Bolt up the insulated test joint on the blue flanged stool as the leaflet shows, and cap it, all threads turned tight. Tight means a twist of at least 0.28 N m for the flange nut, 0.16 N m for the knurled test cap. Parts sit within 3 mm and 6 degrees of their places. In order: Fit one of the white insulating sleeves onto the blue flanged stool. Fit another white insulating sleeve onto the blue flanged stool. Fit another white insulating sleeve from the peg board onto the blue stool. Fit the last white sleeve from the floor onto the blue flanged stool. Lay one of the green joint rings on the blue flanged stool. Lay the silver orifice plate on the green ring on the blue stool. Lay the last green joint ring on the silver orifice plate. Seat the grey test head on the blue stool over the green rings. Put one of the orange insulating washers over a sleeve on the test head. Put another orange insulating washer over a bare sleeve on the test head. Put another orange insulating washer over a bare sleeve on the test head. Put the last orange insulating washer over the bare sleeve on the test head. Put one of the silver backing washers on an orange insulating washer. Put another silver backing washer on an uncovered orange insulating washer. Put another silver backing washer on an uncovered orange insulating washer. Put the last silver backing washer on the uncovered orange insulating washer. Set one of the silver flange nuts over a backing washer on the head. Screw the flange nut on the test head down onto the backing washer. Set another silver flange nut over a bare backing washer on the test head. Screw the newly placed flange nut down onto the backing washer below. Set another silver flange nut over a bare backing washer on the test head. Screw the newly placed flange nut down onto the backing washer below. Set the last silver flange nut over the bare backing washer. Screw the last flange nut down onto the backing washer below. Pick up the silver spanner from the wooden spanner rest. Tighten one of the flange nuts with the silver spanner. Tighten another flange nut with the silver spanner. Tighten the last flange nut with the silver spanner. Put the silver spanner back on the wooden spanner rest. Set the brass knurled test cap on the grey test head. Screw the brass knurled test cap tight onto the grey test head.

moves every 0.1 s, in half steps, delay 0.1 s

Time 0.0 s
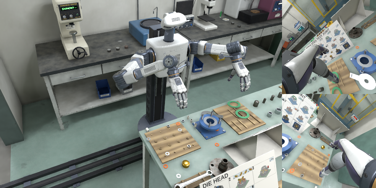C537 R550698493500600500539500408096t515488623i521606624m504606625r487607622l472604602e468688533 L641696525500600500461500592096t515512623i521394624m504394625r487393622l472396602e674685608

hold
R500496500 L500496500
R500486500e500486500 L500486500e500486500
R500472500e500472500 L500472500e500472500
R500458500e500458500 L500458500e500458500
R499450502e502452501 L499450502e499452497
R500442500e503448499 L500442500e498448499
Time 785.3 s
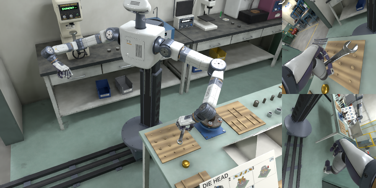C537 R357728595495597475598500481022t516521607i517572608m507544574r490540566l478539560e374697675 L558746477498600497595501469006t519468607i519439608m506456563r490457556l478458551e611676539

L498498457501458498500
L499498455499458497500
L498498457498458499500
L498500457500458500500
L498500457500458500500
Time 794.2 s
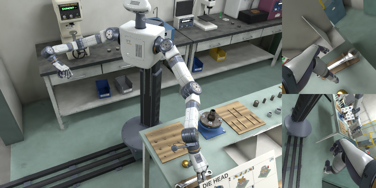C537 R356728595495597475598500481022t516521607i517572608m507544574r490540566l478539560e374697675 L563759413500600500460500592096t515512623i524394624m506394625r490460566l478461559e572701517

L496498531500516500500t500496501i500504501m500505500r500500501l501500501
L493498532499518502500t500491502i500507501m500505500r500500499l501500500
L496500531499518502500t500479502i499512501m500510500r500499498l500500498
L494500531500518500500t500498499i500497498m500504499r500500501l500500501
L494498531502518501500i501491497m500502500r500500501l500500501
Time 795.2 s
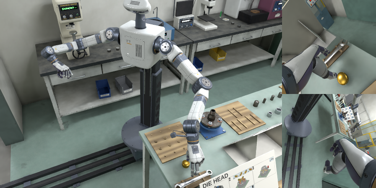C537 R357728595495597475598500480022t516521607i517572608m507544574r490540566l478539560e374697675 L561759428500600500487500599068t515491626i523405627m506412625r490460565l479461558e592699528

L494498531502518501500t500503499i500504498
L496498531500518500500t500499499i500507499m500504500
L496498531500518500500t500496500i500505500
L496500531500518500500t500495500i500505500m500505500
L494498531502516501500i500502500m500502500
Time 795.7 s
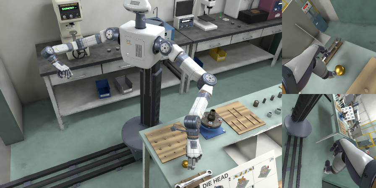C537 R357728595495597475598500481022t516521607i517572608m507544574r490540566l478539560e374697675 L560758435500600500503500600061t515492624i523415625m506415625r490460566l479461560e600695533

L495498529502516501500t501482498i500509499m500509498r500500498l500500498
L495498520t500493500i500504500m500504500r500500499l500500499
L498500508t501480497i499511499m500510498r500500498l500500498
Lt499508501i500497501m500496501r500500501l500500501
hold
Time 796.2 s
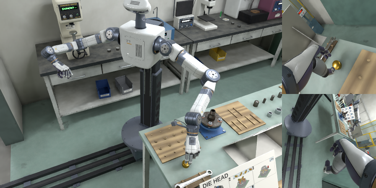C537 R357728595495597475598500480022t516521607i517572608m507544574r490540566l478539560e374697675 L559758440500600500511500599033t516474623i523425625m506425624r490460565l478461558e603692534

hold
hold
Lt500502500
hold
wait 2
L500516500
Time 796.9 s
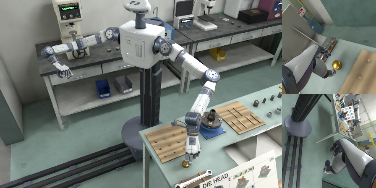C537 R356728595495597475598500481022t516521607i517572608m507544574r490540566l478539560e374697675 L559758440500600500511500599054t515487625i523419626m506418625r490460566l478461560e603692534

L499534502498502499500
L499554502
L500560500
L500556500
L500542500
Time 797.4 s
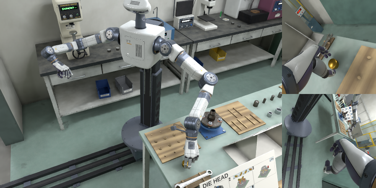C537 R357728595495597475598500481022t516521607i517572608m507544574r490540566l478539560e374697675 L559769440500600500512500599054t515487625i523419626m506418625r490460566l478461560e600698535

L500524500
hold
hold
Lt500495500i500505500m500505500
hold
Lt500495500i500505500m500505500
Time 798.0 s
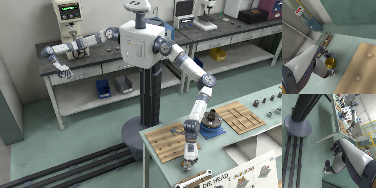C537 R357728595495597475598500481022t516521607i517572608m507544574r490540566l478539560e374697675 L559772440500600500512500599049t515485625i523421626m506421625r490460566l478461560e599700535

Lt500495499i500506499m500505500
Li500506499m500505500
Lt500496500i500506500m500505500
Lt500501500i500499500m500505500
Lt500497500i500501500m500501500
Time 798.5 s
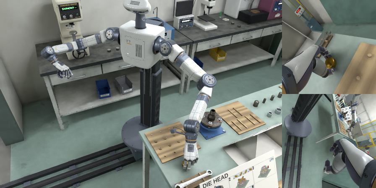C537 R356728595495597475598500481022t516521607i517572608m507544574r490540566l478539560e374697675 L559772440500600500512500599038t515482624i523428625m506429626r490460566l478461560e599700535

Lt501489498i500504499m500503499r500500498l501500498
Lt502481496i499508498m500506497r500500497
Lt501486498i499506499m500506498l501500497
Lt501486498i499508499m500508498r500500497
Lt501486497r500500497l501500498
Lt501485497r500500497l500500498
Li499508498r500500497l500500498
